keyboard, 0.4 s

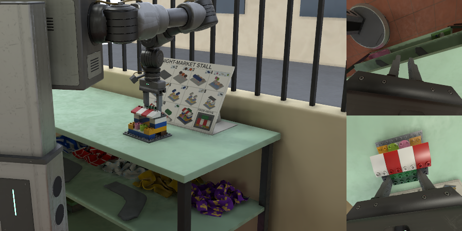R -84 454 1689, 0 100 0, -71 0 70, 63. L -607 393 1728, 0 100 0, -26 0 97, 22. Base. Camera 560, 0 27 96, 100 0 0

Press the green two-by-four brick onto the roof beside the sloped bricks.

R> z13
